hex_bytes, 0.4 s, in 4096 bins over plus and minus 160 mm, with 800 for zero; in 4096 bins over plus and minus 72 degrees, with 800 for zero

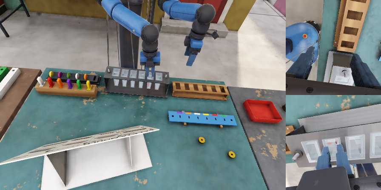R 84 571 600, 12 99 -1, -99 12 6, 16. L 276 497 651, 0 100 0, -6 0 -100, 72. Base. Camera 692, 6 78 62, 100 -8 0

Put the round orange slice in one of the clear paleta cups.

7F09386C8800800800C148008008008008008003B0800800800
